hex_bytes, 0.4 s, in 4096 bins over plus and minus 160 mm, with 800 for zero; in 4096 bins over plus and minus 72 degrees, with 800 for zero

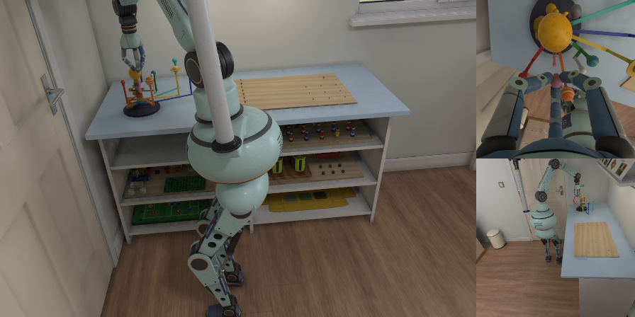R -455 534 1570, 0 100 0, 100 0 -6, 13, tips 0 -13 146, 13 8 146, -13 7 146. Base. Camera 1536, -3 54 84, 100 5 0

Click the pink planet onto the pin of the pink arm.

7F57E8838808803807FF5800800800800800800800800800800800800
